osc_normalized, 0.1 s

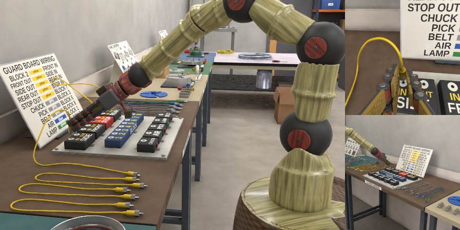R 616 -442 956, 78 -19 -59, -24 -97 -1, 12. Base. Camera 573 812 1322, -22 -94 -27, -97 22 1

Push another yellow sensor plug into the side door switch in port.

[0.003, -0.001, -0.020, 0.000, 0.000, 0.000, 1.00, 0.000, 0.000, 0.000]
